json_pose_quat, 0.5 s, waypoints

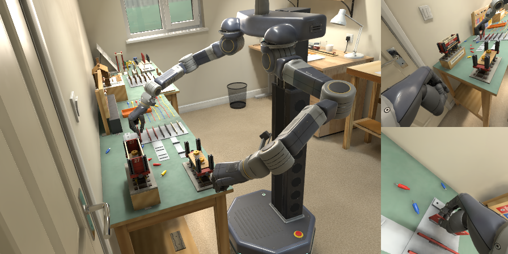R 618 -245 63, 0 0 -100, 100 0 0, 1, tips 15 36 125, 24 53 126, 7 53 126, -10 40 66, -22 39 59. L 432 469 145, 2 -39 -92, -84 49 -23, 0, tips 21 -44 81, 17 -48 125, 6 -44 74, -10 -40 66, -22 -39 60. Base. Camera 692 1175 719, -22 -87 -43, -95 29 -11
{"right": {"position": [0.618, -0.245, 0.063], "rotation": [0.001, 0.706, 0.708, 0.001], "gripper": 0.001, "thumb": [0.015, 0.036, 0.125], "index": [0.024, 0.053, 0.126], "middle": [0.007, 0.053, 0.126], "ring": [-0.010, 0.040, 0.066], "little": [-0.022, 0.039, 0.059]}, "left": {"position": [0.432, 0.469, 0.145], "rotation": [0.087, 0.470, -0.860, 0.179], "gripper": 0.000, "thumb": [0.021, -0.044, 0.081], "index": [0.017, -0.048, 0.125], "middle": [0.006, -0.044, 0.074], "ring": [-0.010, -0.040, 0.066], "little": [-0.022, -0.039, 0.060]}, "base": [0.000, 0.000, 0.000]}

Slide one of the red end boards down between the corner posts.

{"right": {"position": [0.618, -0.245, 0.075], "gripper": 0.000, "thumb": [0.016, 0.047, 0.121], "index": [0.022, 0.049, 0.124], "middle": [0.006, 0.049, 0.123], "ring": [-0.010, 0.040, 0.061], "little": [-0.020, 0.039, 0.055]}}
